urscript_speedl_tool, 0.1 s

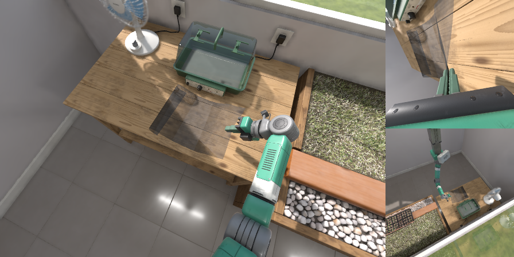R 158 644 247, -64 72 27, 66 70 -27, 2. Base. Camera 724, 0 93 36, 100 0 0

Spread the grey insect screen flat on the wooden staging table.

speedl(in_tool([-0.004, -0.205, -0.046, -0.06, -0.04, -0.01]), a=5)
rq_move(243)
set_base([0.000, 0.000, 0.00])
